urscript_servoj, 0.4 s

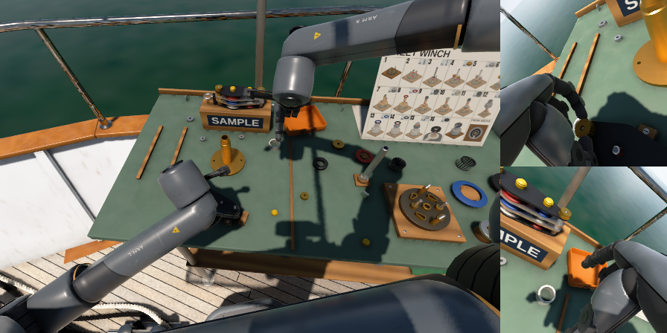R joints 104 66 -110 103 -113 61 -87, 581 -187 164, 0 0 -100, 91 -42 0, 71, tips 17 -13 122, 29 105 124, 6 44 75, -13 40 67. L joints 18 33 -54 123 -5 -103 85, 463 105 62, 0 2 -100, -90 -44 -1, 12, tips 17 -26 108, 26 -65 109, 6 -44 75, -13 -40 66. Torso joints 714. Base. Head -10 54. Camera 122 -13 609, 58 -10 -81, -17 -99 0
servoj([1.8098, 1.1490, -1.9176, 1.8054, -1.9762, 1.0679, -1.5191]) # right
rq_move(67) # right
set_thumb([0.017, -0.013, 0.122]) # right
set_index([0.029, 0.105, 0.124]) # right
set_middle([0.006, 0.044, 0.075]) # right
set_ring([-0.013, 0.040, 0.067]) # right
servoj([0.3098, 0.5747, -0.9507, 2.1459, -0.0794, -1.7986, 1.4869]) # left
rq_move(224) # left
set_thumb([0.017, -0.026, 0.108]) # left
set_index([0.026, -0.065, 0.109]) # left
set_middle([0.006, -0.044, 0.075]) # left
set_ring([-0.013, -0.040, 0.066]) # left
set_torso([0.714])
set_base([0.000, 0.000, 0.0000])
set_head([-0.1731, 0.9422])

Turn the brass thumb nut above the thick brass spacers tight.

servoj([1.8092, 1.1470, -1.9171, 1.8021, -1.9745, 1.0675, -1.5210]) # right
set_middle([0.006, 0.044, 0.076]) # right
servoj([0.3101, 0.6771, -0.9503, 2.1992, -0.0001, -1.6478, 1.3450]) # left
rq_move(255) # left
set_thumb([0.019, -0.046, 0.100]) # left
set_index([0.024, -0.050, 0.100]) # left
set_middle([0.006, -0.044, 0.070]) # left
set_ring([-0.013, -0.040, 0.062]) # left
set_base([0.000, 0.000, -0.0003])
